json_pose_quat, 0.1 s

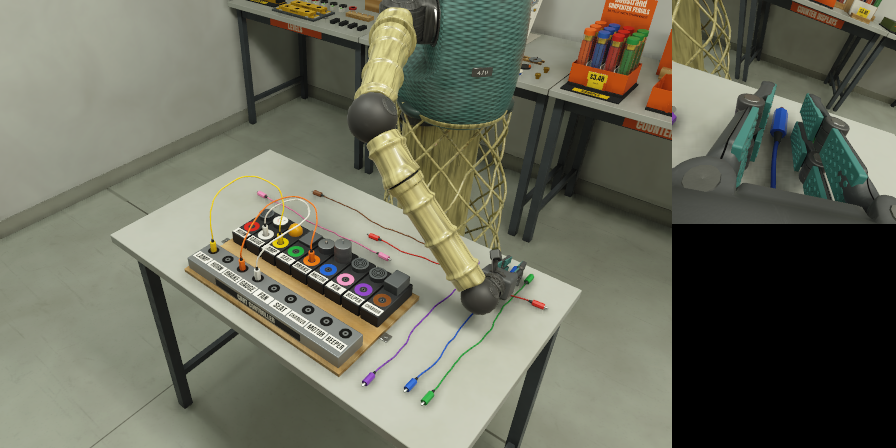R 660 -6 30, -70 64 -31, 68 74 1, 27. Base. Camera 1741 -568 1034, -80 7 -60, 10 100 -1
{"arm": {"position": [0.660, -0.006, 0.030], "rotation": [0.547, -0.291, -0.755, -0.216], "gripper": 0.027}, "base": [0.000, 0.000, 0.000]}

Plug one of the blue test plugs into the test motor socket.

{"arm": {"position": [0.660, -0.005, 0.030], "rotation": [0.546, -0.291, -0.755, -0.216], "gripper": 0.000}}
